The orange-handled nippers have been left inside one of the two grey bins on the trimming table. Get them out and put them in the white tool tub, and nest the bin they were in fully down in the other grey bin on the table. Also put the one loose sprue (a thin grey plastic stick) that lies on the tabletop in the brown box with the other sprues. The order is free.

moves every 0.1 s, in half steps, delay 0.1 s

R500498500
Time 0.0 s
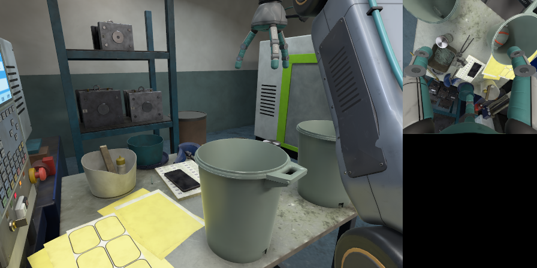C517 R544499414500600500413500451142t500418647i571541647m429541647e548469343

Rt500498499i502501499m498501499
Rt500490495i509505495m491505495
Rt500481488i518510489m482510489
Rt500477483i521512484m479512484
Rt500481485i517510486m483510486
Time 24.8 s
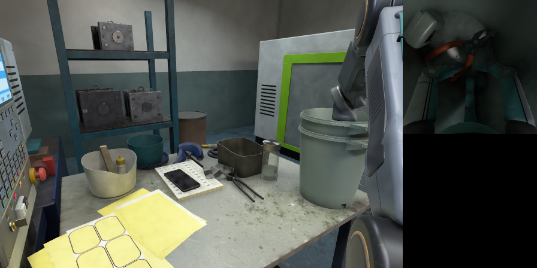C517 R607586410503600498549497413033t500475647i521512647m479512646e578480350

R487520515504500502500
R485506519504500502500
R487500517504500502500
R493496510
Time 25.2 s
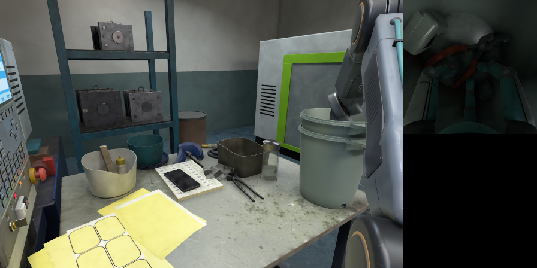C517 R605590412502600500549499413033t500475647i521513647m479512646e579482353

R500496500
R509496491
R513496487500500498500i500499500
R511496489
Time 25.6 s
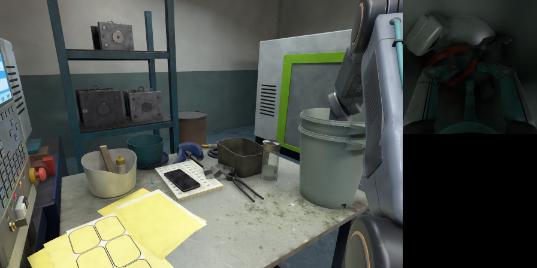C517 R605590413501600501549500413033t500475647i521512647m479512646e579482353

hold
hold
hold
hold
Rt500491495i507504486m493504486
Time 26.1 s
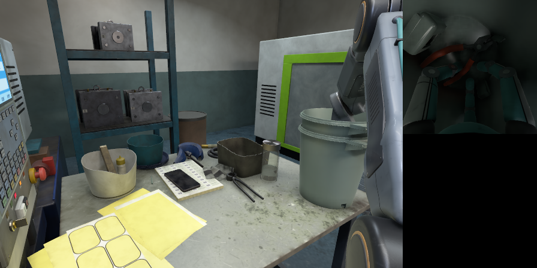C517 R606590412502600501549499413033t500475647i521512647m479512646e579482352

R498498500t500493489
R498500502502498500500t500494487i506504489m494503489
R496502502t500501490i497498496m504498496
R498506500t500504496i494497499m505497500
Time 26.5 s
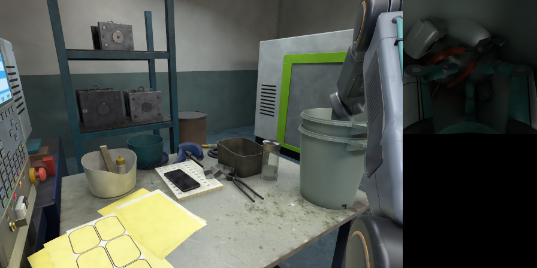C517 R606590412502600501549500413043t500469635i526515633m477514633e579482352

R498508500t500504498i495497499m504497500
R500512500t500507500i495497500m504498500
R500512500t500507500i496498500
R500512498t500505500m502499500
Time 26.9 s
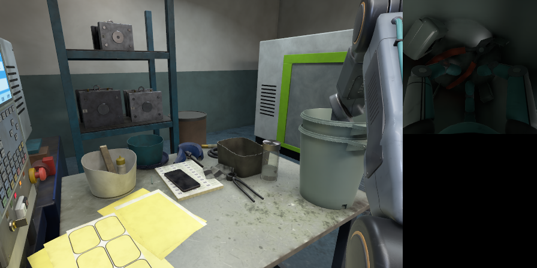C517 R606591412502600502549500413029t500475633i520511633m482511633e579482352

R500512498t500504500i498499500
R500510498t500501498i496498498m504497498
R500508500t500501500i499500500m500499500
R500506500
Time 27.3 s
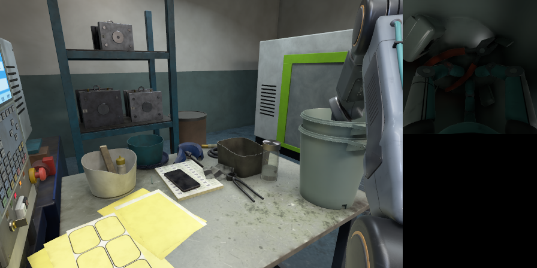C517 R606593412502600501549500413022t500480632i516510632m484509632e579483353

Ri501500501m499501501
R498504500
hold
hold
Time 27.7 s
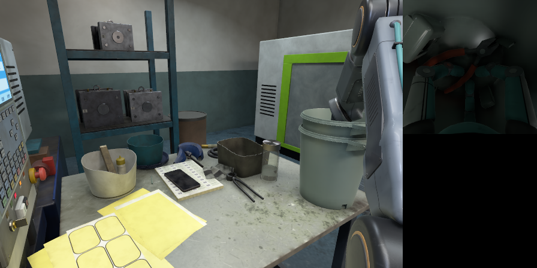C517 R606594412502600502549500413023t500480633i516510633m484509633e580484354

R500500500
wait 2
Rt500506500m504498500
hold
Rm504497500
Rt500504500m504497500
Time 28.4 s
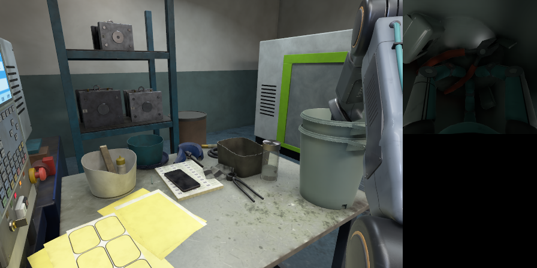C517 R606594412502600502550500413018t500484633i516510633m486508633e580484354

Rt500503498i495497497m504497497
Rt500509493i487492491m512493490
R500500500t500514488i480488484m519489482
Rt500515487i482488484m518488482
R500500500t500516489i487486487m516486484
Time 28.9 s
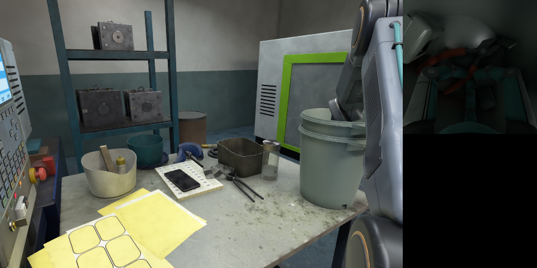C517 R606594412502600502550500413009t500487631i509509630m492508630e580484354

Rt500515491i490486489m514485486
Rm513485486
Ri490485488m513484485
hold
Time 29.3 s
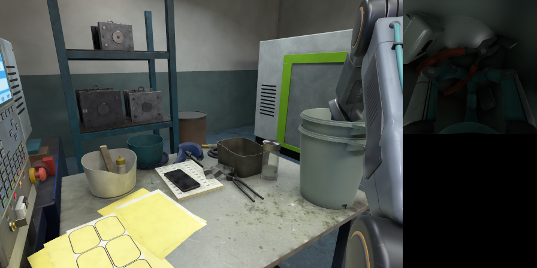C517 R606595412502600502549500413006t500488631i506509630m494508630e580484354

hold
R498500498
hold
Ri491485487m512484484
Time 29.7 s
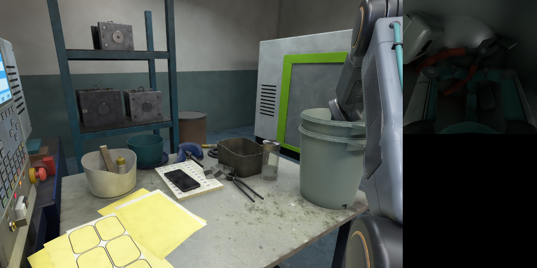C517 R606595412502600502549500413006t500488631i506509630m494508631e580484354

hold
R500498500i492484488
R500500500
hold
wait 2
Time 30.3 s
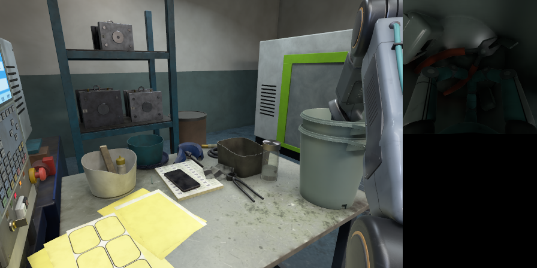C517 R606595412502600502549500413006t500488631i506509630m494508631e580484354

Ri493484488m511483484
hold
hold
Ri494484489
R500500500
hold
Rm510482485
Ri495483490
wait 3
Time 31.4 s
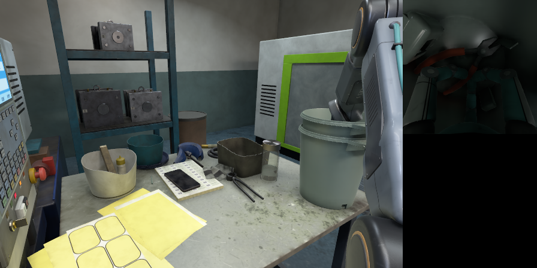C517 R606595412502600502550500413006t500487631i506508630m494508631e580484354

R500484500
R498466500498500502500t500516489i496483490m509482485
R500434500
R500408498498500504500
R502388498496500504500i497483490m509481485
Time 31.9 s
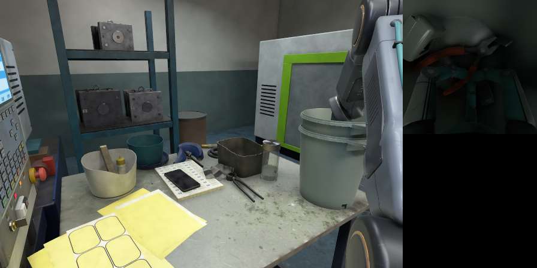C517 R606591412502600501550500413006t500487631i506508630m494507631e579483353

R502372498
R500356498
R500342498498500502500
R500330498
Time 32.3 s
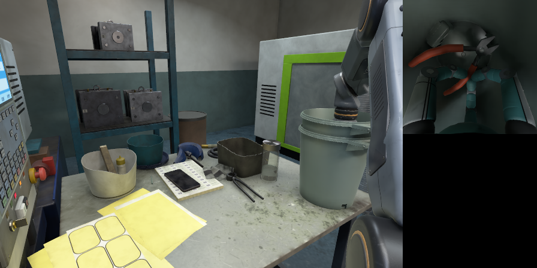C517 R607573412500600500550500413006t500487631i507508630m494507631e577477347

R500326498
R500324498
R496326498
R474332500502492500500
